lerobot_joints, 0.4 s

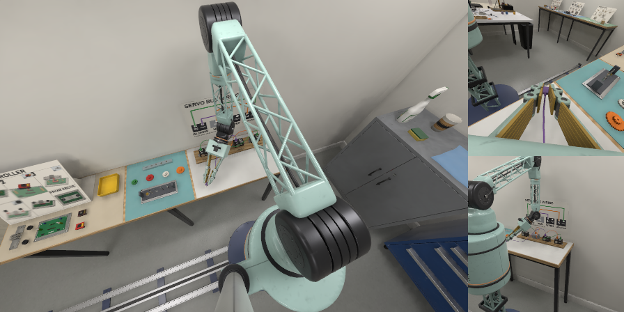R joints -4 70 114 47 51 -5, 459 225 85, -61 53 -59, 65 76 1, 15. Torso joints 354. Base. Head -17 58. Camera 48 189 967, 51 -16 -85, -30 -95 0
{"j1.pos": -4.2, "j2.pos": 70.3, "j3.pos": 113.9, "j4.pos": 47.4, "j5.pos": 51.1, "j6.pos": -4.8, "grip.pos": 8, "t1.pos": 354.2, "forward.pos": 0.0, "left.pos": 0.0, "turn_left.pos": 0.0, "pan.pos": -17.4, "tilt.pos": 57.8}

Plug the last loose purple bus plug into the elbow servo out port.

{"j1.pos": -10.4, "j2.pos": 59.0, "j3.pos": 119.9, "j4.pos": 43.0, "j5.pos": 37.6, "j6.pos": -3.0, "grip.pos": 0, "t1.pos": 354.5, "forward.pos": 0.0, "left.pos": -0.1, "turn_left.pos": 0.0, "pan.pos": -17.4, "tilt.pos": 57.9}
